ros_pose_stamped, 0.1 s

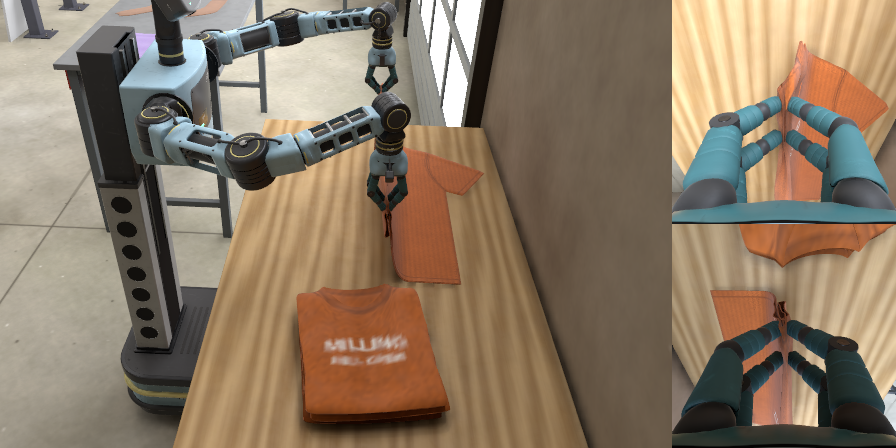R 598 -307 227, 4 -1 -100, -100 1 -4, 0, tips 18 -7 131, 19 9 131, -19 10 132, -19 -7 132. L 600 302 228, 4 0 -100, 100 -1 4, 1, tips 18 9 130, 19 -8 131, -19 -8 126, -19 9 126. Base. Camera 501 -1464 1018, -1 80 -60, 100 3 3
right_pose: {position: {x: 0.5982, y: -0.3067, z: 0.2272}, orientation: {x: -0.705, y: 0.709, z: -0.017, w: 0.011}}
right_gripper: {position: 0.0000}
right_thumb: {thumb_x: 0.0181, thumb_y: -0.0070, thumb_z: 0.1312}
right_index: {index_x: 0.0186, index_y: 0.0087, index_z: 0.1311}
right_middle: {middle_x: -0.0186, middle_y: 0.0096, middle_z: 0.1315}
right_ring: {ring_x: -0.0186, ring_y: -0.0065, ring_z: 0.1316}
left_pose: {position: {x: 0.5996, y: 0.3018, z: 0.2276}, orientation: {x: 0.709, y: 0.705, z: 0.016, w: 0.015}}
left_gripper: {position: 0.0013}
left_thumb: {thumb_x: 0.0184, thumb_y: 0.0093, thumb_z: 0.1304}
left_index: {index_x: 0.0186, index_y: -0.0082, index_z: 0.1305}
left_middle: {middle_x: -0.0186, middle_y: -0.0083, middle_z: 0.1263}
left_ring: {ring_x: -0.0186, ring_y: 0.0090, ring_z: 0.1263}
base: {forward: 0.0000, left: 0.0000, turn_left: 0.000}

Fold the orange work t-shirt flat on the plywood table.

right_pose: {position: {x: 0.5675, y: -0.3074, z: 0.2098}, orientation: {x: -0.705, y: 0.709, z: -0.023, w: 0.021}}
right_thumb: {thumb_x: 0.0184, thumb_y: 0.0246, thumb_z: 0.1095}
right_index: {index_x: 0.0186, index_y: -0.0340, index_z: 0.0947}
right_middle: {middle_x: -0.0186, middle_y: -0.0336, middle_z: 0.0950}
right_ring: {ring_x: -0.0186, ring_y: 0.0350, ring_z: 0.0940}
left_pose: {position: {x: 0.5689, y: 0.3020, z: 0.2101}, orientation: {x: 0.708, y: 0.705, z: 0.023, w: 0.027}}
left_gripper: {position: 0.0000}
left_thumb: {thumb_x: 0.0183, thumb_y: -0.0216, thumb_z: 0.1105}
left_index: {index_x: 0.0186, index_y: 0.0341, index_z: 0.0957}
left_middle: {middle_x: -0.0186, middle_y: 0.0196, middle_z: 0.1070}
left_ring: {ring_x: -0.0186, ring_y: -0.0191, ring_z: 0.1070}
base: {forward: 0.0002, left: -0.0001, turn_left: -0.001}
